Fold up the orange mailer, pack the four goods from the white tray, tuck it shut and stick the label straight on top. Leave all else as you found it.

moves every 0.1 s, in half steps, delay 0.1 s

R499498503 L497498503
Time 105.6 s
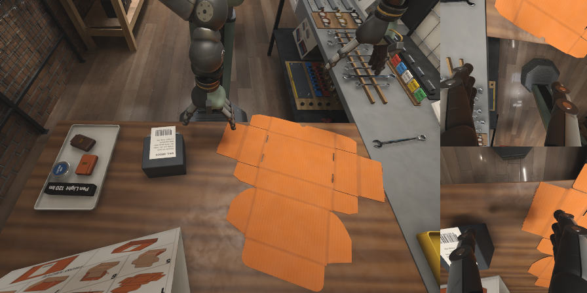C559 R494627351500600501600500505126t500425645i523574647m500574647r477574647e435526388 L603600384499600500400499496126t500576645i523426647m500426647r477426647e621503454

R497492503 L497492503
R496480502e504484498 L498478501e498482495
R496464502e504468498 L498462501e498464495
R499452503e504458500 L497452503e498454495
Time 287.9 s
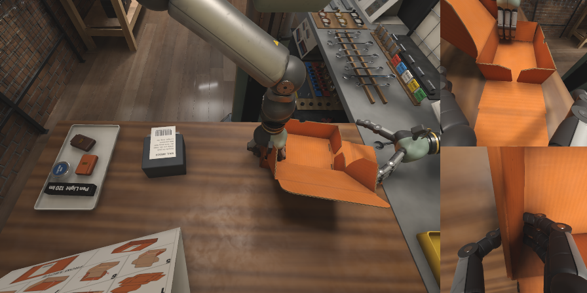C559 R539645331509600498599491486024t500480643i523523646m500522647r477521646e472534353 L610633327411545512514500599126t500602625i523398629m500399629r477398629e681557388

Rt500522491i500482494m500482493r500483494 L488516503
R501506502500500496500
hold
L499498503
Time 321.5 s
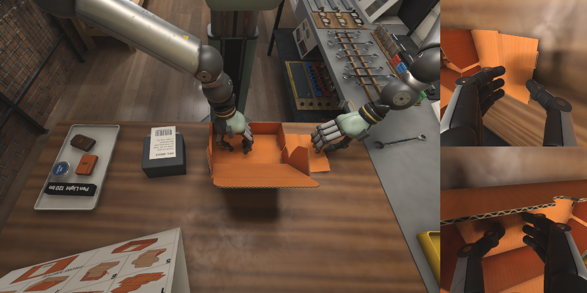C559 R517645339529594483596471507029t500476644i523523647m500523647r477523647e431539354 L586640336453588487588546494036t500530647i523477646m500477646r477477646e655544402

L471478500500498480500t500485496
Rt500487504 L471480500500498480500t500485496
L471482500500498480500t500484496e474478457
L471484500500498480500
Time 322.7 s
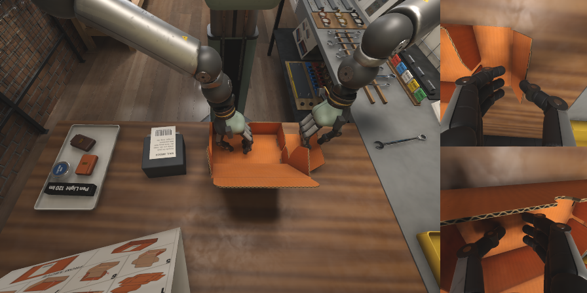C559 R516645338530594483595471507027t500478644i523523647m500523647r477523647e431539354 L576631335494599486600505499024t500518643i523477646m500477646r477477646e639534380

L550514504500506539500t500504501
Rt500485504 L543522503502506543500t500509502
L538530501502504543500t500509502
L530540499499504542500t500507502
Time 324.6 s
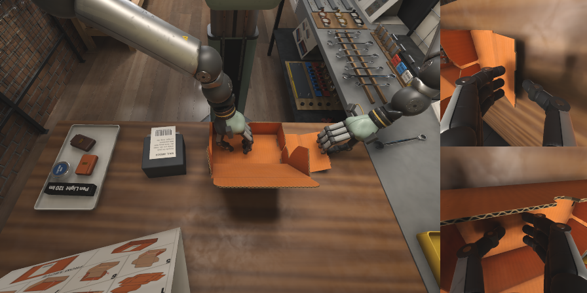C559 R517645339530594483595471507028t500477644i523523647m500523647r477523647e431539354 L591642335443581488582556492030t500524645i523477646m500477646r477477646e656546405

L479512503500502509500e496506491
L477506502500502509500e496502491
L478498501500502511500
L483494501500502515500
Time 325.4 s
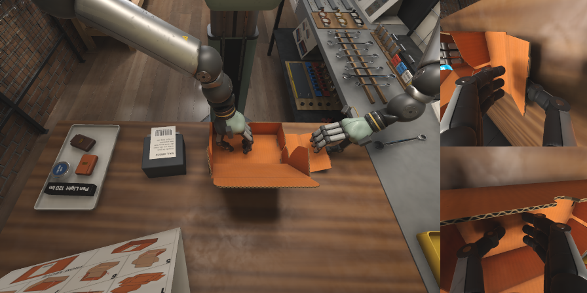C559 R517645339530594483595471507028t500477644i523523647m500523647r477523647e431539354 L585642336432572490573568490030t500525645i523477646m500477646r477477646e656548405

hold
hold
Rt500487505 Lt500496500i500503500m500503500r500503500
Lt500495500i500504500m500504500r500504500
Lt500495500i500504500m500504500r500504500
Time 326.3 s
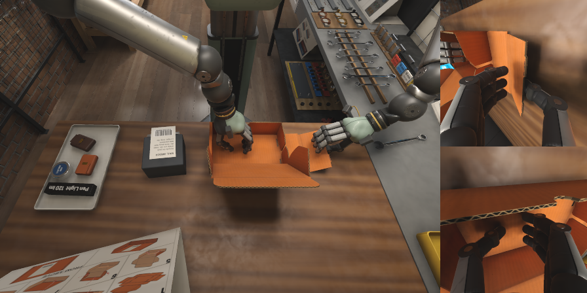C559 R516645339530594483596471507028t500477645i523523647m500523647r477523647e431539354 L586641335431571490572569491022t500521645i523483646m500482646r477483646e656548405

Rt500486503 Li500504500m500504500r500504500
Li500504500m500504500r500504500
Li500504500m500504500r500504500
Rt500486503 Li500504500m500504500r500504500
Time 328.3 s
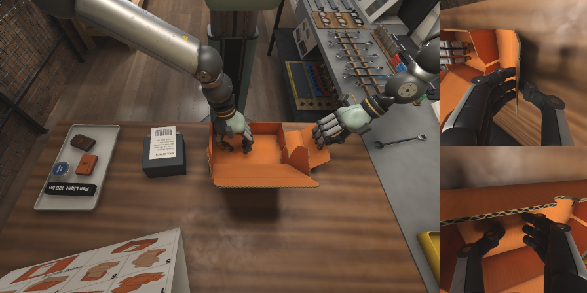C559 R517645339530594483595471507028t500477644i523523647m500523647r477523647e431539354 L580632335445583488583555493000t500514643i523497646m500498645r477500645e655542403

L444454501500496461500t500485493m500507496r500508496e452456423
Rt500487504 L438460499500494461500e432450408
L434468499498494461500
L432474500498496461500
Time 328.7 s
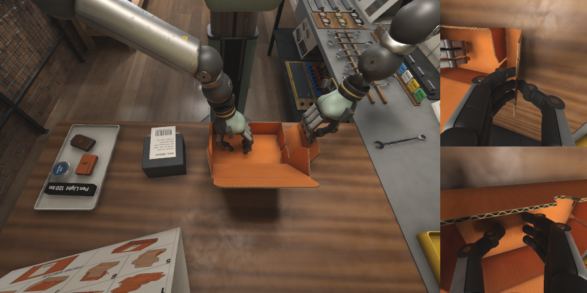C559 R517645338530594483595471507028t500477644i523523647m500523647r477523647e431539354 L567622335474596487597526497000t500514643i523498645m500498645r477499645e645534388

L434482499500496465500t500485494i500509496r500510495e381458407
L438492499499496470500e375450422
L445498500498496472500e376448440
L461500500499496478500t500486494i500507496m500508496r500512493e406462461
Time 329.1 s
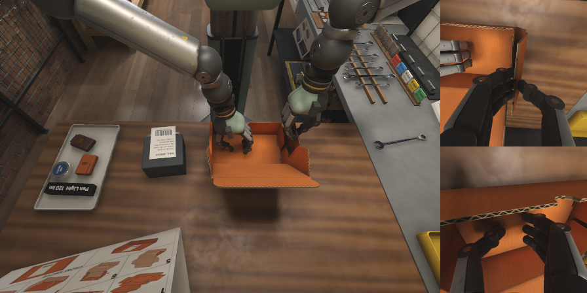C559 R516645338530594483595471507028t500477644i523523647m500523647r477523647e431539354 L554619335500599486600500500000t500513643i523499645m500498645r477498646e621523368

Rt500486505 L480502500e444476483
L496502500501500497500e476484495
hold
Rt500485504
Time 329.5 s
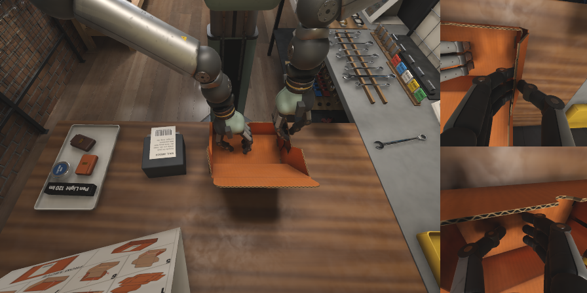C559 R516645339530594483595471507027t500478644i523523647m500523647r477523647e431539354 L550619335508599486600492501000t500513643i523499645m500498645r477498646e607517363

Rt500485504
Li500507497r500514492
L515500500500500509500t500493497i500503498m500504498r500507496
L547498501500502524500t500499500i500501500m500500501r500500501
Rt500484504 L577500500500504535500t500501500i500499500m500499500r500499500
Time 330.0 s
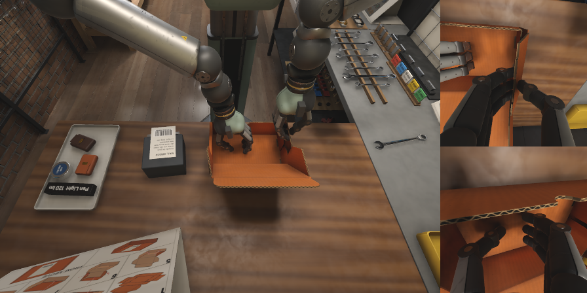C559 R516645338530594483595471507027t500478645i523523647m500523647r477523647e431539354 L551619335505599486600495500000t500514643i523499645m500498645r477498646e610517364

L590508501502504539500
L586520501503506540500t500501500i500500499m500499499r500499499
Rt500484503 L575530501502506543500i500500499e607552605
L558516502500504535500t500505500i500495499m500495500r500494500
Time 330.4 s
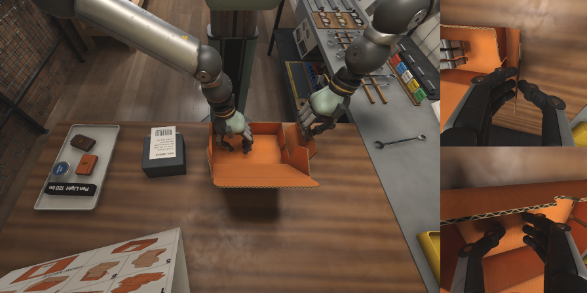C559 R517645339530594483595471507028t500477645i523523647m500523647r477523647e430539354 L568620335478597487597522497002t500516643i523496646m500496645r477497646e641525383

L537482503t500511501i500486500m500486501r500487501
L533464500500502511500t500514501i500480501m500483502r500483501
L545468493501504522500t500510501i500485501r500486501
Rt500486504 L558496483502506534500t500505501i500492501m500492501
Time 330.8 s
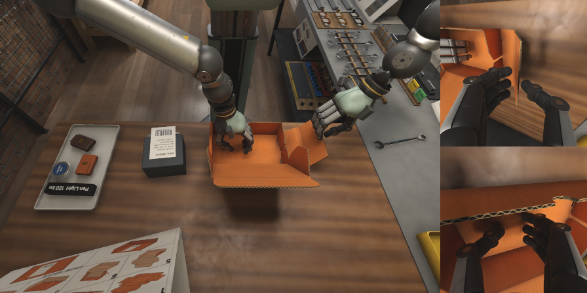C559 R517645339530594483595471507029t500476644i523523647m500523647r477523647e431539354 L578619336460591487592539495021t500524644i523485646m500485646r477486646e652529398

L563530474503506545500t500500501
L553552476503506549500
Rt500486504 L535558484501506546500t500497500
L513550494500504533500t500497500
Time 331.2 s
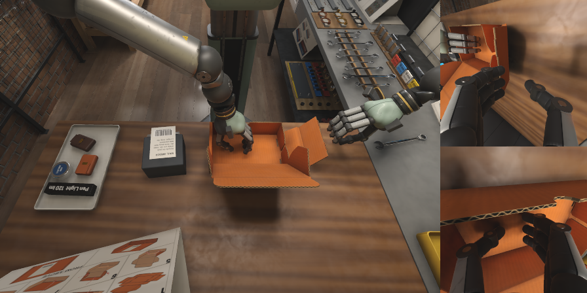C559 R517645339530594483595471507029t500476644i523523647m500523647r477523647e431539354 L589621332438578490578562492033t500528645i523477646m500478647r477478647e657537406

L496538500498502521500
L489526500499500512500t500498500
L494512501500500504500
Rt500487504
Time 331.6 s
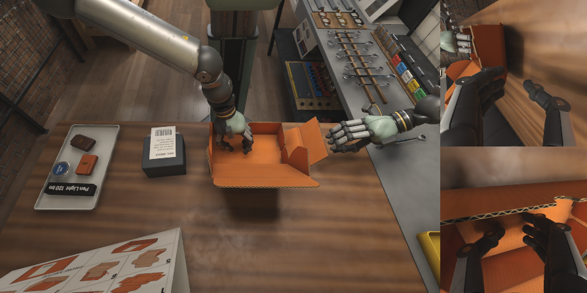C559 R517645338530594483595471507029t500476644i523523647m500523647r477523647e431539354 L592631331421561491562578489030t500525645i523477646m500478647r477477647e656544405

hold
hold
L484504494
L471508489500498500500
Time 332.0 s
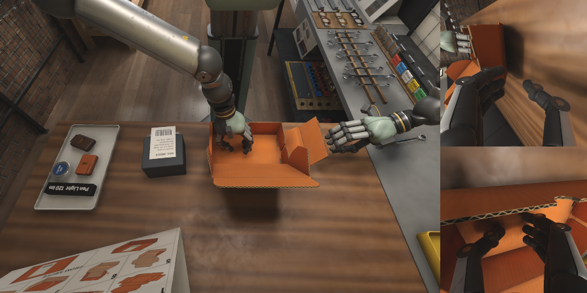C559 R517645338530594483595471507028t500477644i523523647m500523647r477523647e431539354 L591632331421561491562578489029t500525645i523477646m500478647r477477647e656544404

L461508491e490500483
Rt500487505 L457508497e491500484
L453506499
L448504501
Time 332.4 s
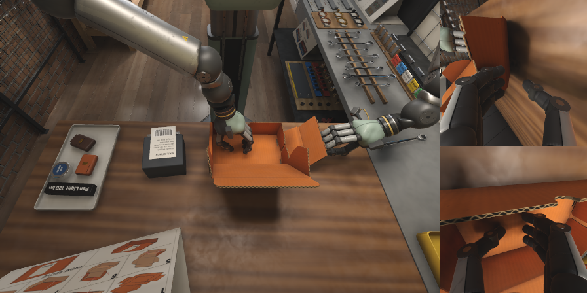C559 R516645338530594483595471507028t500477644i523523647m500523647r477523647e431539354 L583634329421561491562578490029t500525645i523477646m500478647r477477647e654545401

L445494499499500498500
Rt500486504 L443484499500500496500
L442478502499498494500r500499500
L444478501500498491500
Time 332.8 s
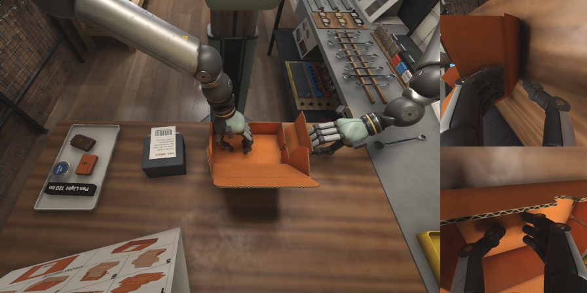C559 R516645338530594483596471507028t500477645i523523647m500523647r477523647e431539354 L571632329423563491563577490029t500525645i523477646m500478647r477478647e652546398

L448484501502498490500
L452490500504500489500
Rt500486503 L462494499506500484500
L474498501508498474500
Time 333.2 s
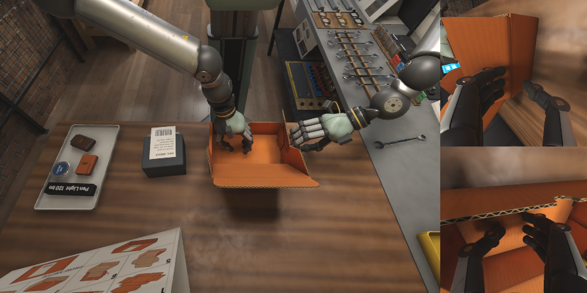C559 R516645338530594483596471507028t500477645i523523647m500523647r477523647e431539354 L561629329428569492569572492029t500525645i523479646m500479646r477477647e650544394

L480500500509496465500i500496502m500497501e466464449
L485504500507496457500
L489506500505496454500i500493503m500496501
L496510502502498455500
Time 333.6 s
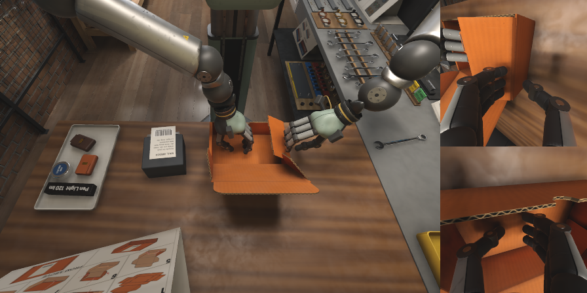C559 R517645338530594483596471507029t500476644i523523647m500523647r477523647e431539354 L558629330448585495586552498029t500525645i523480645m500478646r477477647e643537385

L500516500501498462500i500493503
L502522499499498470500m500500499
L503526501499498478500m500501500
L503526501499498487500i500499501
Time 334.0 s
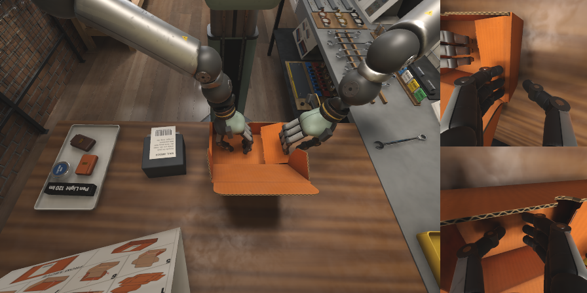C559 R516645338530594483595471507028t500477644i523523647m500523647r477523647e431539354 L558631330470595495595530499031t500525645i523473648m500476646r477477647e633532375

L503520501i500501500
L503514501i500503499m500503500r500501500
L499516503500500504500
Rt500486504 L495516502503500512500i500504499m500504500
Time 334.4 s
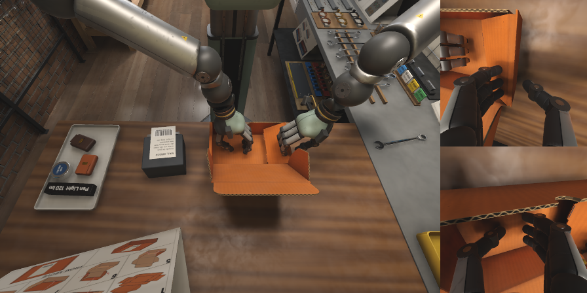C559 R516645338530594483595471507028t500477644i523523647m500523647r477523647e431539354 L557633330472596494596528499032t500525645i523473648m500475647r477476647e631532373

L491516500507500510500i500504499e499508498
L487516499511500504500i500504499r500501500e480504485
L482524499508500490500i500504500m500503500
L480532500503500477500i500503500m500503500
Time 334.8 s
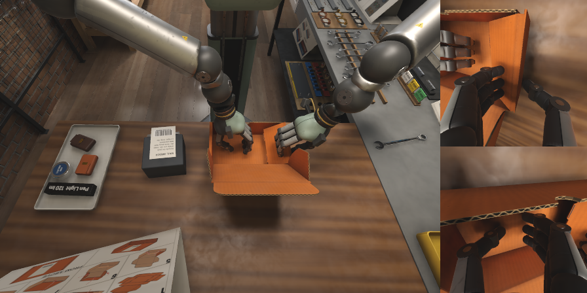C559 R516645338530594483595471507028t500477644i523523647m500523647r477523647e430539354 L554635330466594499594534500030t500525645i523476646m500477647r477477647e631534373

L483538501500500465500
L487536499499500459500
L489530500501500458500
L493524499500500461500m500501500
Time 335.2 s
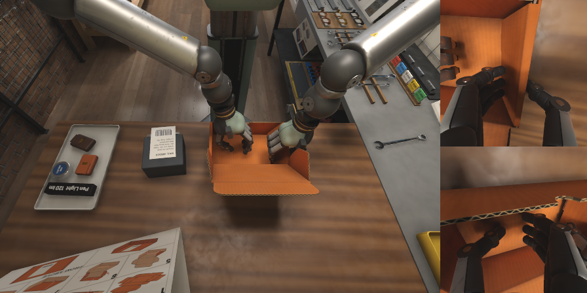C559 R516645338530594483595471507028t500477644i523523647m500523647r477523647e431539354 L551641330488599500599512500029t500525645i523478647m500478647r477477647e615534364

Rt500485505 L494518496499500468500
L496512495500500476500
L498506496501500487500t500498499m500500499
Li500500499
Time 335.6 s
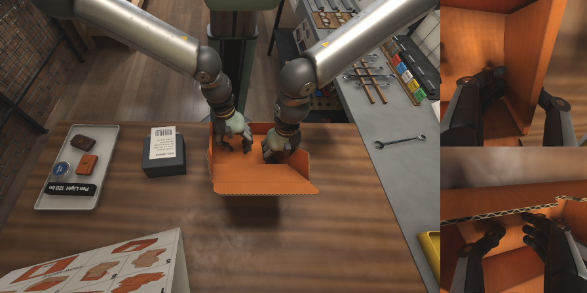C559 R516645338530594483595471507027t500478644i523523647m500523647r477523647e431539354 L550645329513599501599487501030t500527645i523478647m500478647r477478647e596534357

Lt500497499i500499500m500499500
Lt500496499
Rt500485504 Lt500499500r500502500
L502500499t500494498i500503499m500502499r500503499
L504500500t500482493i500509497m500509497r500509497
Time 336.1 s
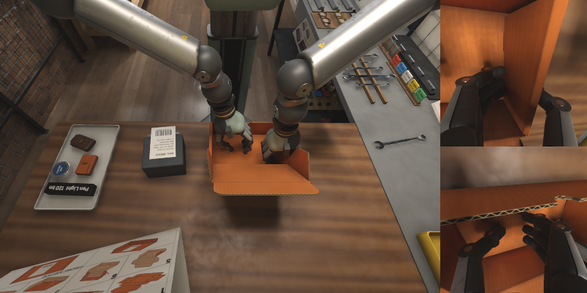C559 R516645338530594483595471507028t500477645i523523647m500523647r477523647e431539354 L550645329514599500599486501031t500526645i523477646m500477646r477478647e594534357

L506500499t500471487i500515495m500515495r500515495
Rt500484503 L508500499t500471486i500515495m500515495r500515495
L508498499r500515495
L504496500t500475488i500513496m500513496r500514495
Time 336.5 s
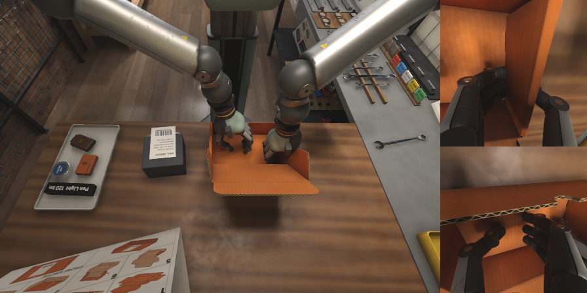C559 R516645338530594483595471507028t500477645i523523647m500523647r477523647e431539354 L552646329514599500599486500018t500519643i523483645m500483645r477483645e596534357

L500494500t500478490i500511497m500511497r500512496
L496494502r500509498
L496494502t500481491i500509498m500509498
Rt500486504 Lt500480490i500510497m500510497r500511497
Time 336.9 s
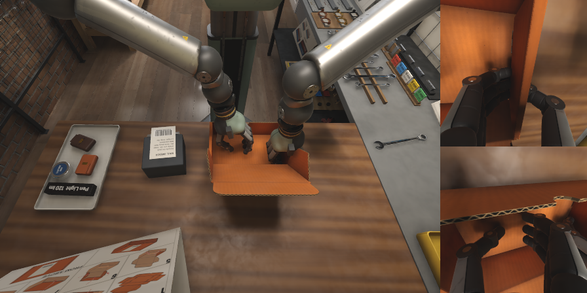C559 R517645338530594483595471507029t500476644i523523647m500523647r477523647e431539354 L553646329514599500599486501005t500512641i523489644m500489643r477490644e597534357

Lt500479489i500511496m500511496r500511496
Lt500478489r500512496
Lt500477488i500511496m500511496
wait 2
L500498500500500509500
L503500501500500520500e545500513
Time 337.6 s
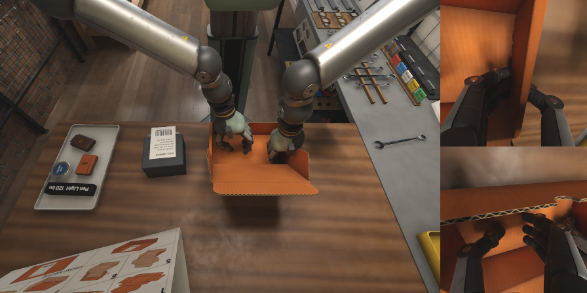C559 R516645338530594483595471507028t500477644i523523647m500523647r477523647e431539354 L553645329513599500599487500004t500512643i523490645m500491645r477491645e597534357

L503502501499500522500
L503502501499500522500
L503504501502500523500
L501504502502500523500i500512495m500512495r500513494
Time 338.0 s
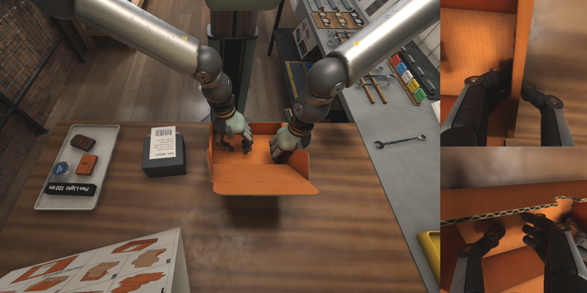C559 R516645338530594483595471507028t500477644i523523647m500523647r477523647e430539354 L554645329496600499600504500004t500511642i523490645m500490645r477490646e608534361

L501506502500500520500
L501506502500500515500
L499506503501500508500t500480489i500513494m500513494
hold
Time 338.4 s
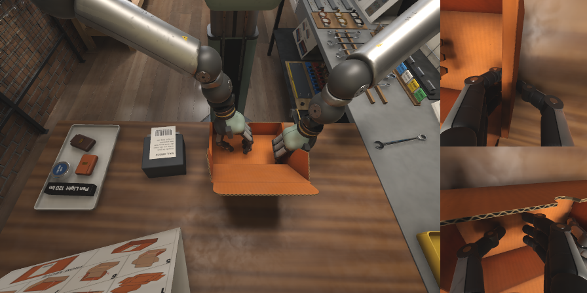C559 R516645338530594483595471507028t500477644i523523647m500523647r477523647e430539354 L554645329484599499599516501003t500510642i523490645m500490645r477490646e618537365

hold
R501494502503500497500t500482504i500504500m500504500r500504500
R502466504505504496500t500477503i500507500m500507500r500507500e492480501
R494440507510516493500t500476500i500510500m500510500r500510500e478464510 Lt500481491r500514493
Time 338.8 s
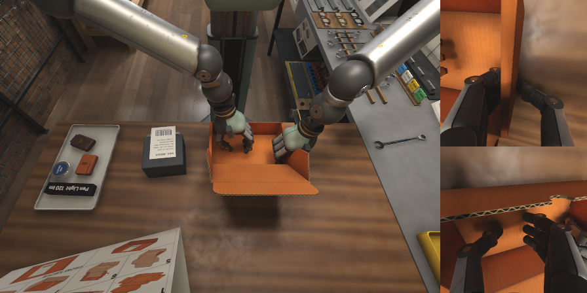C559 R517644339530594484595470506039t500468647i523524647m500525647r477525647e430538354 L554646329483598500598517500003t500510641i523490645m500490645r477490646e619537365

R487422510519528489500t500491498i500511500m500511500r500511500e462462517 L499504503
R481430515527534486500t500498498i500512500m500511500r500511500e453474523
R479444516528538485500t500500499i500512500m500512500r500512500
R483458521531542486500t500496499i500512500m500512500r500512500
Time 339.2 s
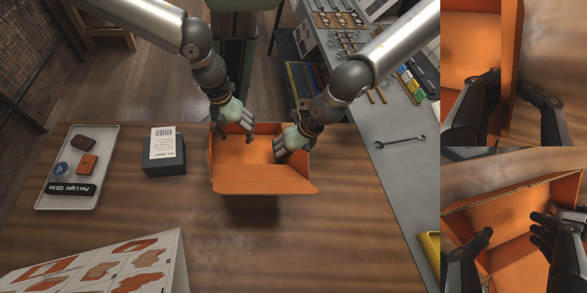C559 R514629341535593491591464481064t500455646i523537647m500537647r477537647e423531357 L554645329483599500599517500003t500510642i523490645m500490645r477490646e619537365

R492466526531542486500t500492500i500512500m500512500r500512500
R504480533531542486500t500490500i500512500m500512500r500512500
R517488538528544485500t500488500i500512500m500512500r500512500
R531494545528544485500
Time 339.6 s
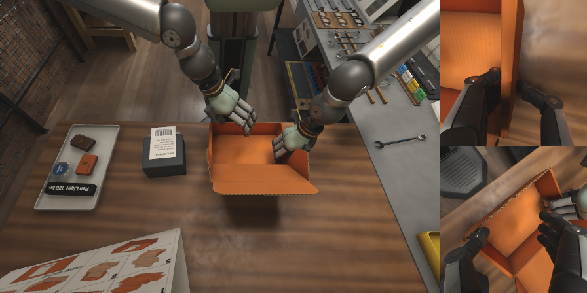C559 R513623347543590500575464445086t500447646i523552647m500552647r477552647e414532362 L554645329483599500599517500003t500510642i523490645m500490645r477490646e619537365

R541502547528544485500e504524498 Li500514493m500514493
R550510548530542489500e517530488 Le494500496
R556512541531538490500e528538483
R559516528532532492500e533536481
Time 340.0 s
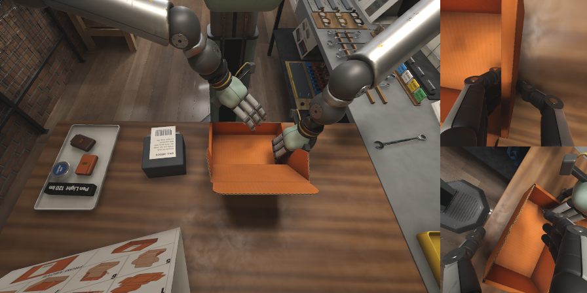C559 R522623356551586503552471420099t500441645i523558647m500558647r477558647e414538362 L554645329483599500599517500003t500510642i523490645m500490645r477490646e619537365

R558520518532526492500e539536480
R553518507524518496500 Lt500482491
R547518501518510496500
R539516498510504498500
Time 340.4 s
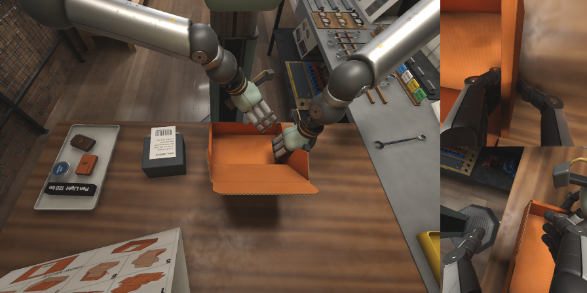C559 R536627360556582512533491406100t500440645i523558647m500558647r477558647e422545357 L554645329483599500599517500003t500511642i523490645m500490645r477490645e619536365

R527514497
R514508498
hold
hold
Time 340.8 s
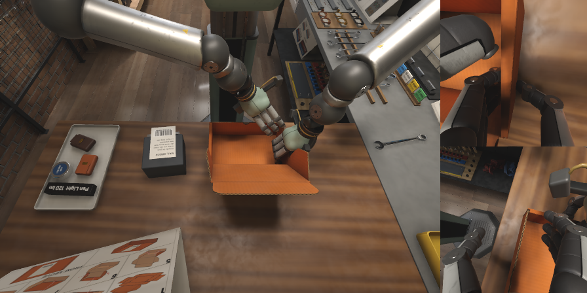C559 R541630359557581514532493405100t500440645i523558647m500558647r477558647e428549355 L554645329483598500598517500003t500510642i523490645m500490645r477490645e619536365

hold
R503504503500502500500 Lt500482493m500515493r500515493
R508510503
R507512501
R504512500
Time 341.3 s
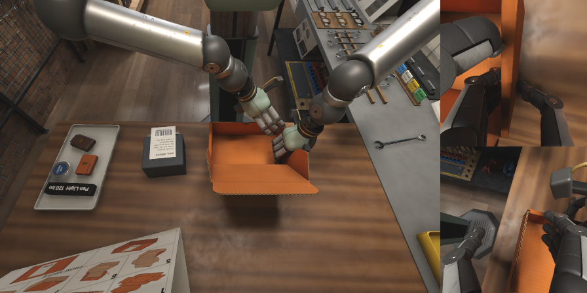C559 R541631359557581513531493405100t500440645i523558647m500558647r477558647e429550355 L554645329483599500599517500003t500511642i523490645m500490645r477490645e619536365

R501512502
R496514502
R492516501
R489520500
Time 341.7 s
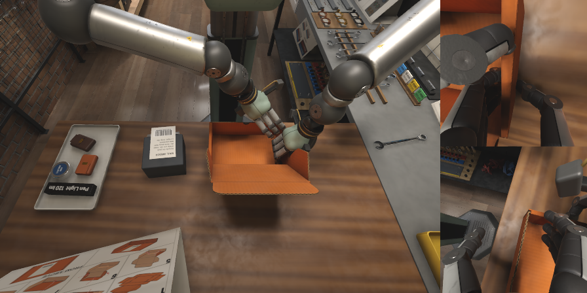C559 R542633359557581513531493405100t500440645i523558647m500558647r477558647e430551355 L554645329483599500599517500003t500511642i523490645m500490645r477490646e619536365

R487526499i500499500e503508501
R487530499e504508500
R484534498e504510500
R483536497i500496501e508510499
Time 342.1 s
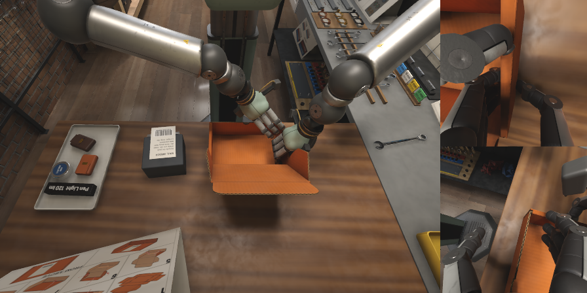C559 R542635360560579511532489406100t500440645i523561645m500558647r477558647e428552356 L554645329483599499599517501003t500510642i523490645m500490645r477490646e618536365

Ri500494502
hold
Ri500492503 Lt500484493i500515493m500516492r500516492
Ri500491503
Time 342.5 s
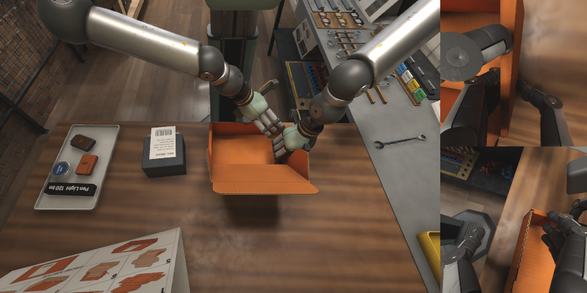C559 R542635360561578510533486407100t500440645i523562645m500558647r477558647e427553356 L554645329483599499599517501003t500510642i523489645m500490645r477490646e618537365

Lt500486494i500513494m500513493r500514493
Ri500490504 Lt500492498i500510496m500510495r500510495
Ri500489504 Lt500495499i500508497m500508496r500508496
Ri500489504 Lt500497499i500507496m500507496r500507496
Ri500488504 Lt500497499i500506497m500507497
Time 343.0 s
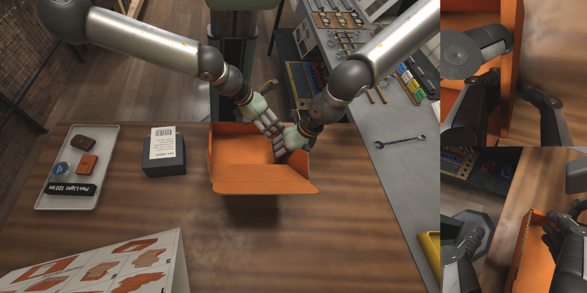C559 R542635360562578510533486407100t500440645i523561646m500558647r477558647e427553357 L554646329483599499599517500004t500511643i523489645m500489645r477490646e618537365

Ri500488503 Lt500498499i500505497m500505497r500505497
Ri500488503 Li500503498m500504498r500504498
Ri500487503 Li500503499r500503499
Lt500498500i500502499m500503499
Lr500503499
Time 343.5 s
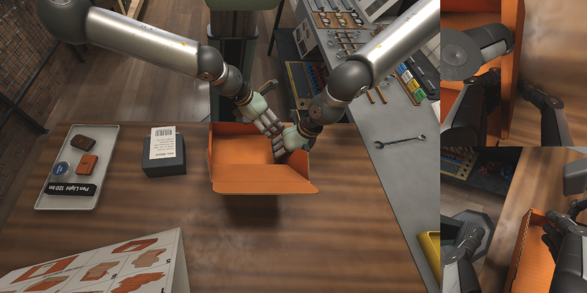C559 R542635359562578510533486407100t500440645i523560647m500558647r477558647e427553357 L554646329483599500598517500006t500513643i523489645m500490645r477490645e618537365

Ri500487502 Lm500502499r500503499
Ri500486502
Li500503499m500503499
R485532500
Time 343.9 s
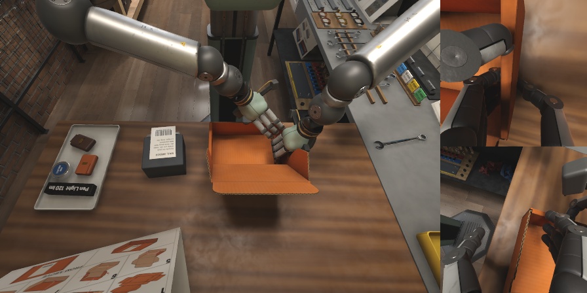C559 R542635359562578510533486407100t500440645i523559647m500558647r477558647e427553357 L554646329483598500598517500007t500513644i523489645m500489645r477489645e618537365

Ri500486502
hold
Lt500499500i500502500m500502500r500502500
R483534501 Lt500501500i500499500m500499500r500499500
